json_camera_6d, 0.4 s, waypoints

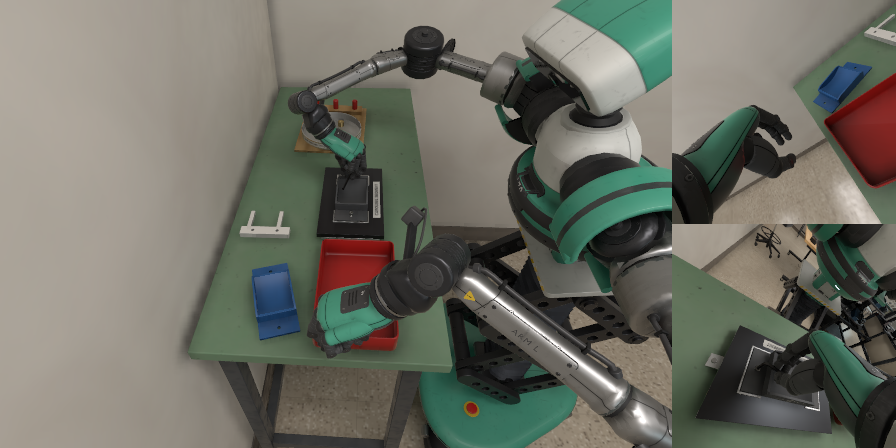R 38 -131 1010, 5 70 71, 96 15 -22, 0, tips 15 38 124, 24 54 125, 7 53 125, -10 43 56, -22 41 51. L 13 167 578, 2 71 70, 100 4 -7, 21, tips 15 -29 124, 24 -65 125, 6 -64 125, -10 -40 66, -22 -39 60. Base. Camera 695, -2 -71 -71
{"right": {"position": [0.038, -0.131, 1.010], "rotation": [0.263, -0.697, 0.667, 0.964, 0.154, -0.219], "gripper": 0.000, "thumb": [0.015, 0.038, 0.124], "index": [0.024, 0.054, 0.125], "middle": [0.007, 0.053, 0.125], "ring": [-0.010, 0.043, 0.056], "little": [-0.022, 0.041, 0.051]}, "left": {"position": [0.013, 0.167, 0.578], "rotation": [0.077, -0.702, 0.708, 0.997, 0.040, -0.068], "gripper": 0.021, "thumb": [0.015, -0.029, 0.124], "index": [0.024, -0.065, 0.125], "middle": [0.006, -0.064, 0.125], "ring": [-0.010, -0.040, 0.066], "little": [-0.022, -0.039, 0.060]}, "base": [0.000, 0.000, 0.000]}

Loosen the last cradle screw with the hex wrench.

{"right": {"position": [0.039, -0.132, 1.010], "rotation": [0.263, -0.696, 0.668, 0.963, 0.155, -0.219], "gripper": 0.000, "thumb": [0.016, 0.054, 0.119], "index": [0.023, 0.047, 0.123], "middle": [0.006, 0.045, 0.121], "ring": [-0.010, 0.043, 0.056], "little": [-0.022, 0.041, 0.051]}, "left": {"position": [0.013, 0.167, 0.578], "rotation": [0.077, -0.702, 0.708, 0.997, 0.040, -0.068], "gripper": 0.021, "thumb": [0.015, -0.029, 0.124], "index": [0.024, -0.064, 0.125], "middle": [0.006, -0.065, 0.125], "ring": [-0.010, -0.040, 0.066], "little": [-0.022, -0.039, 0.060]}, "base": [0.000, 0.000, 0.000]}
